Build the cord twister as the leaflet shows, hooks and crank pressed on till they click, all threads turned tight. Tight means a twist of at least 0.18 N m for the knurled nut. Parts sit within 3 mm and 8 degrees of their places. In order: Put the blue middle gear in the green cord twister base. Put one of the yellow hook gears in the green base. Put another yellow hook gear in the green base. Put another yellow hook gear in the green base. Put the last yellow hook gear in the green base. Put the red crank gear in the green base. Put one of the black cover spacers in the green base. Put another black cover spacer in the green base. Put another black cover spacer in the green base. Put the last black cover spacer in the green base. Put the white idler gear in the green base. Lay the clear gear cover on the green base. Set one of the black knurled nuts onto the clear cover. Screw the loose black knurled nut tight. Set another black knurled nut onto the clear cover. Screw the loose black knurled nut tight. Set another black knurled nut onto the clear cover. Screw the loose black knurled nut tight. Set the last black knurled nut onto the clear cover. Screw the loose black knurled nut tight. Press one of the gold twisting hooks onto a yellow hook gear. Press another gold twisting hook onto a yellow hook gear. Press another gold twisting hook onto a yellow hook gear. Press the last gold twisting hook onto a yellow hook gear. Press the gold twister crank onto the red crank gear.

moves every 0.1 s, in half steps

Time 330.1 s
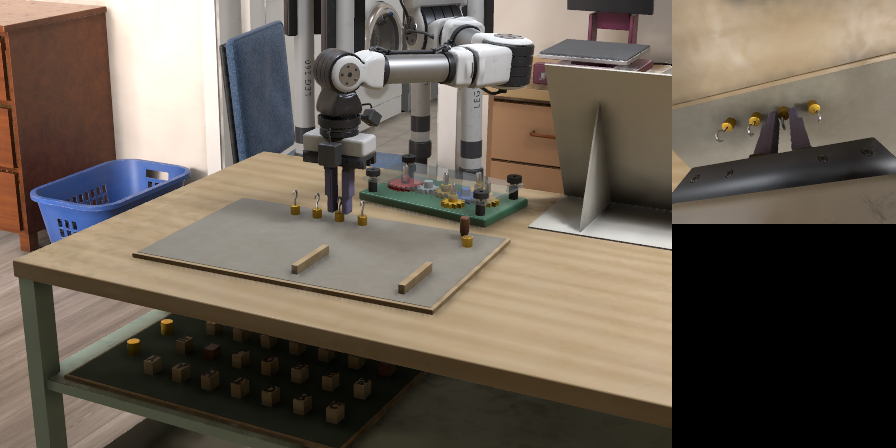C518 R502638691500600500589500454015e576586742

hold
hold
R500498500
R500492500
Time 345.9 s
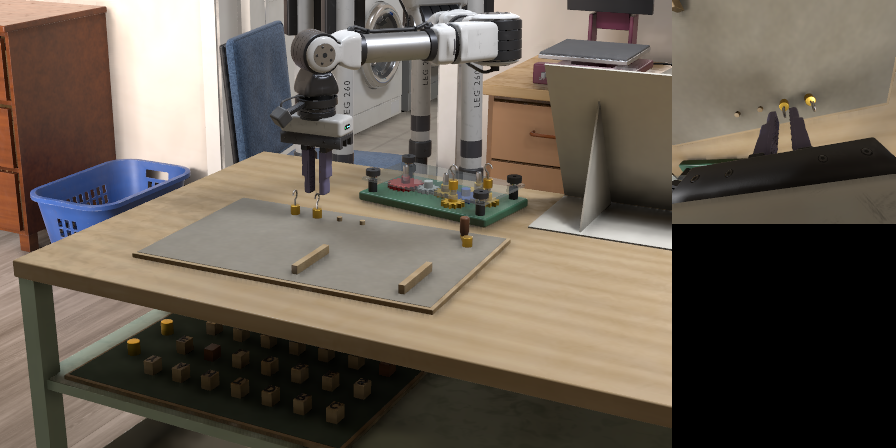C518 R493631696500600500412500547016e570576741

R500544500
R500530500500500500484
hold
R500504500
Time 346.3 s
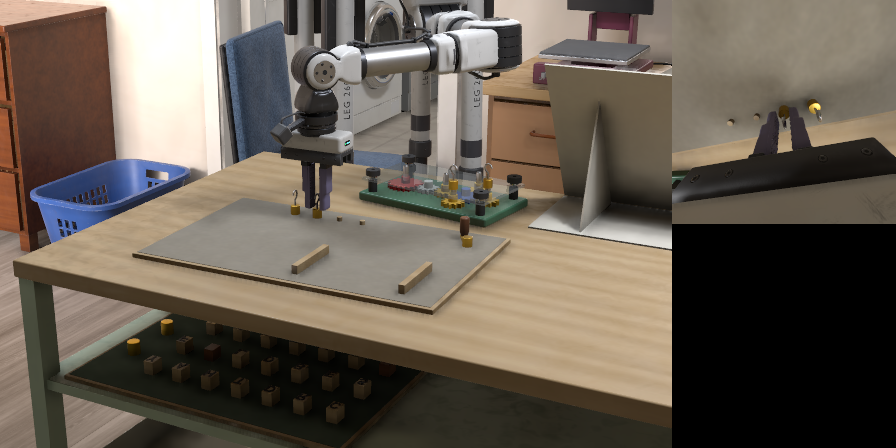C518 R493638696500600500412500547016e570578741

hold
hold
hold
R500498500
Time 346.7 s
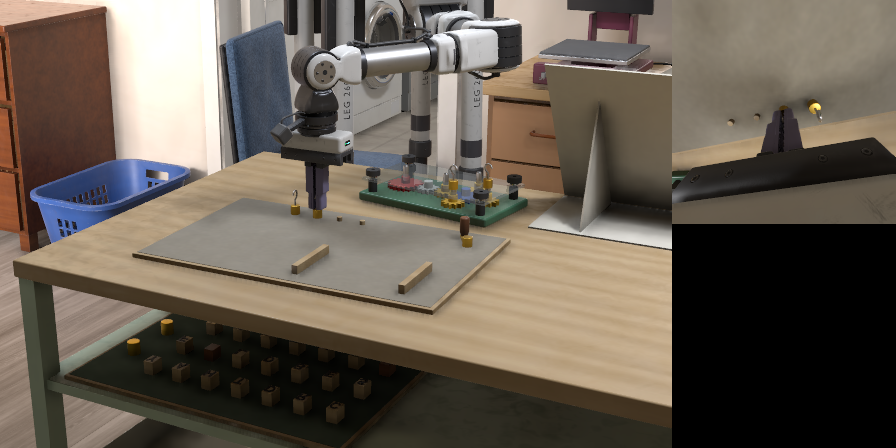C518 R493638696500600500411500547003e570578741

R500492500
R500486500
R500476500500496500500
R504466502500490500500
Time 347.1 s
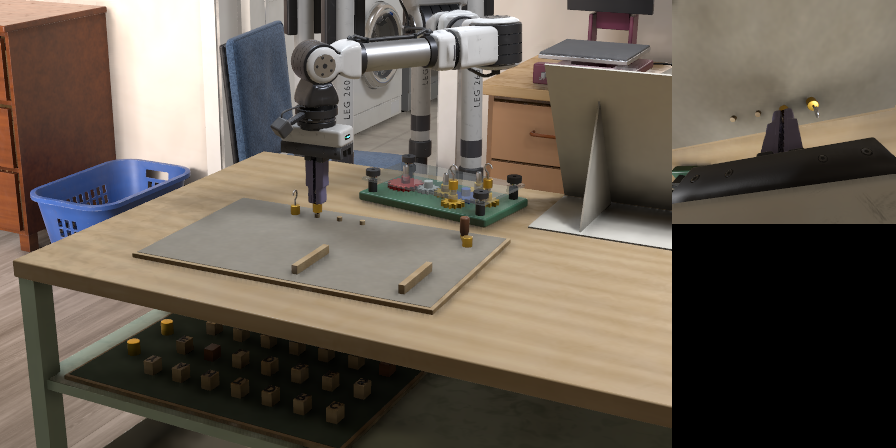C518 R493635696500600500411500546003e570577741

R519446507500478500500
R542432513500464500500e540462514
R579440526500446500500e579458530
R608464537502434501500e606468543
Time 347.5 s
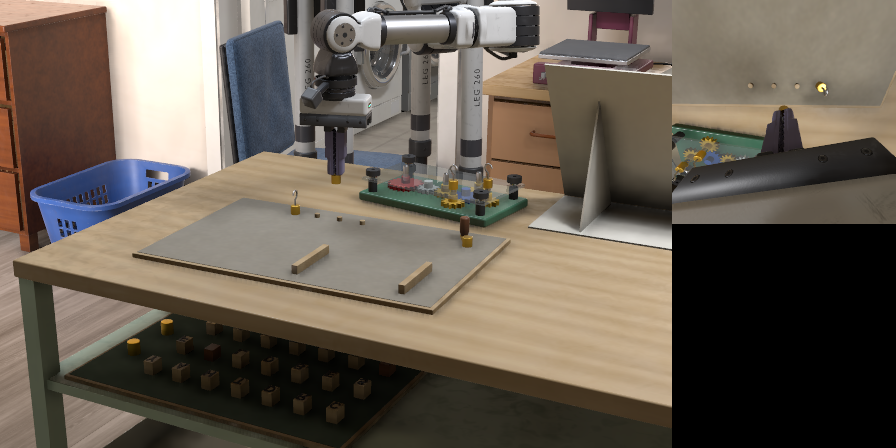C518 R504623700500600499402500518003e578571744

R628486542502426501500e621480557
R634496545502424501500e618488564
R633500546503422499500e614490573
R633502546503424499500e608488581
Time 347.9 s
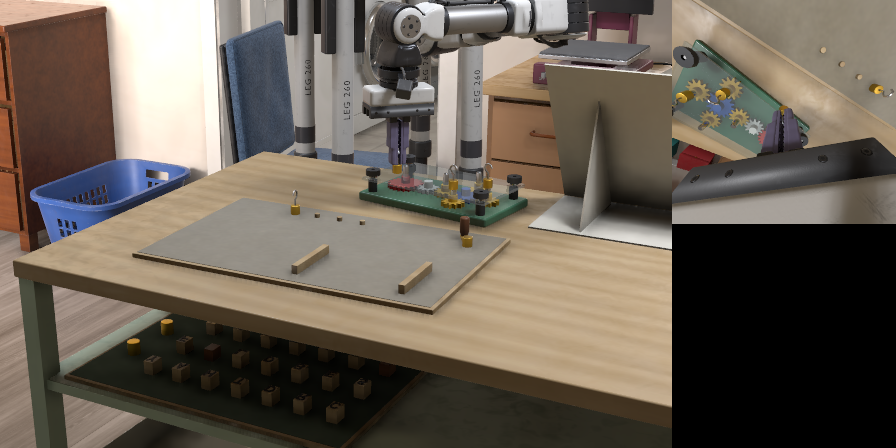C518 R526622708500600500404500473003e602568757

R634502545501426498500e602488589
R632502544501430498500e593490594
R620502540500438500500e576494588
R602504536502450501500e563496582
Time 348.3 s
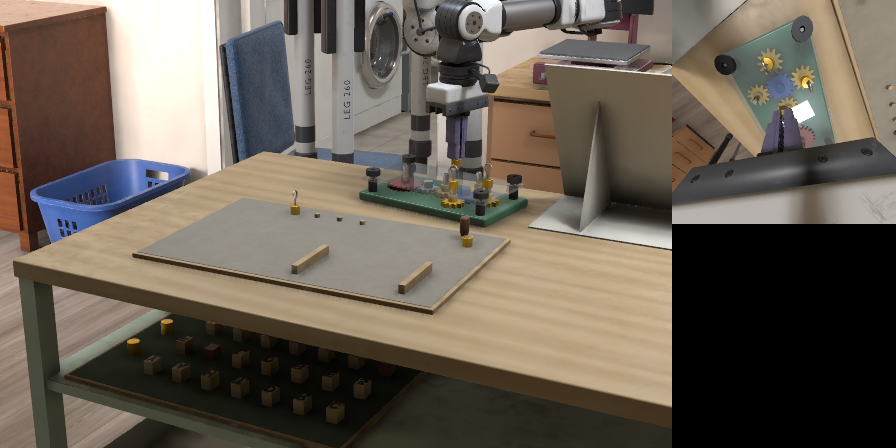C518 R552622716500600500427500431003e620566775

R574508526503470499500
R546508515501486498500
R521506507
hold
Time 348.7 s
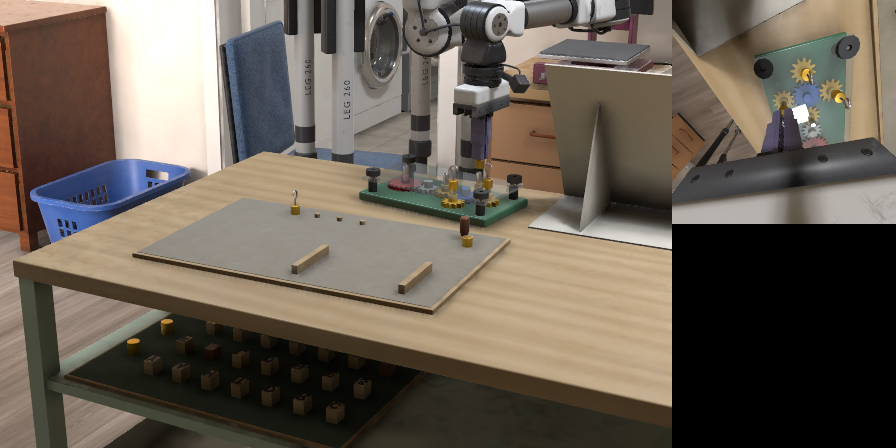C518 R563624720501600500438500421003e627566783

hold
hold
R499506497
R498512499
R498516499
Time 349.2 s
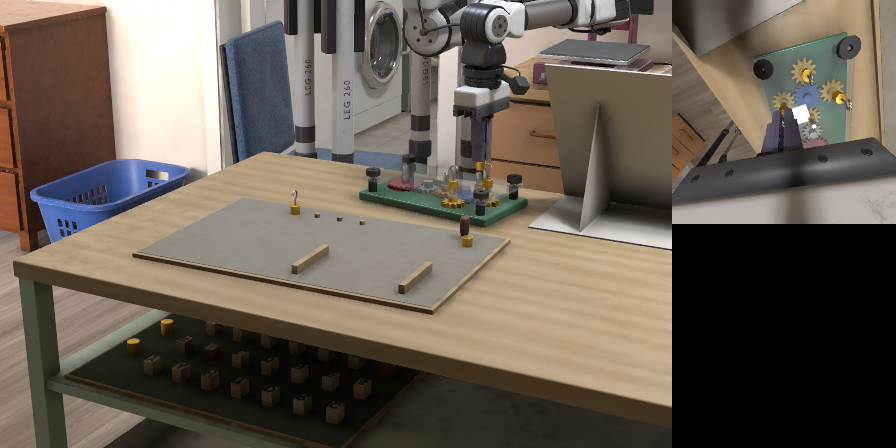C518 R563625720501600500438501422003e627566783

R500516500
R500518500
R500522500
R500520500
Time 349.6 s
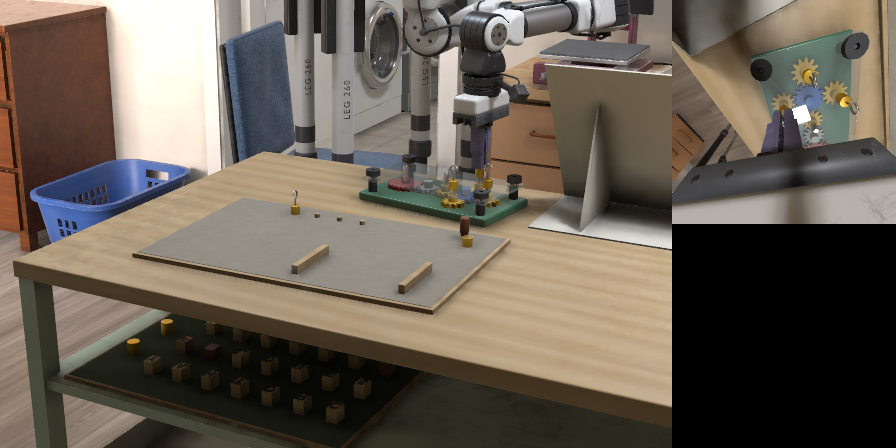C518 R563628720501600500438501422003e627568783

R500520500
R501524498
R501528498
R501530498
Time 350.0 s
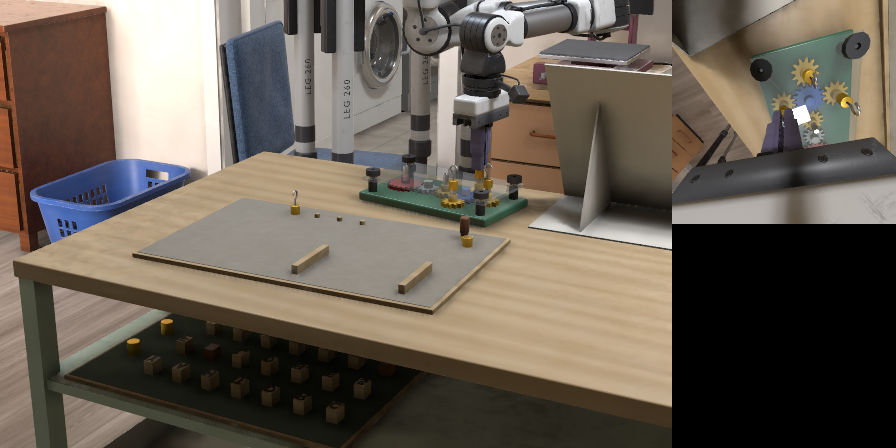C518 R563628720501600500438500422004e627569783

hold
hold
R500510500
R500496500e499492502
R500494500e499490502
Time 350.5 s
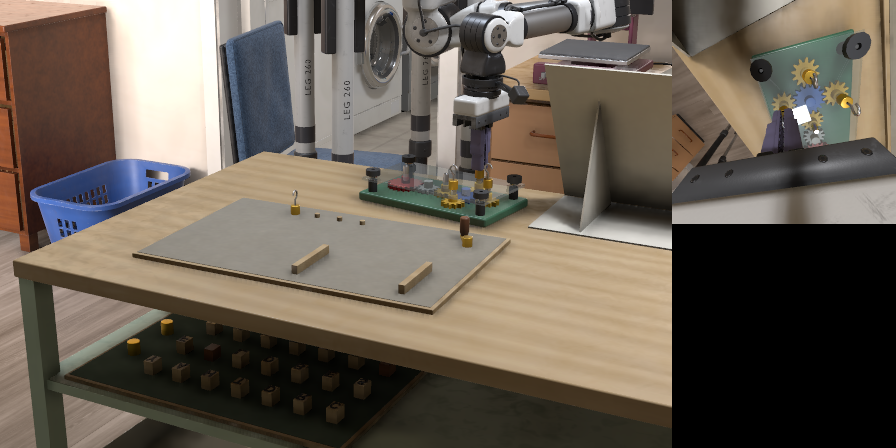C518 R563628720501600500438501422003e627569783

R500492500
hold
hold
R500494500500500500513
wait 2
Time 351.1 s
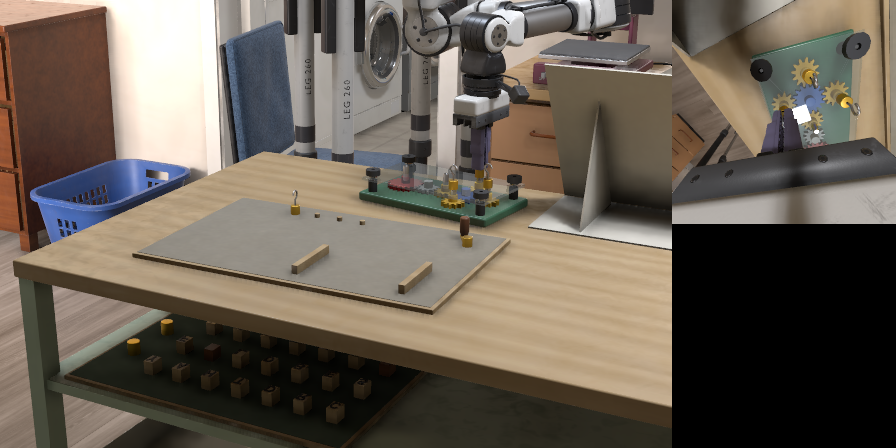C518 R563628720501600500438501422003e627568783

hold
hold
R500502500
R500500500
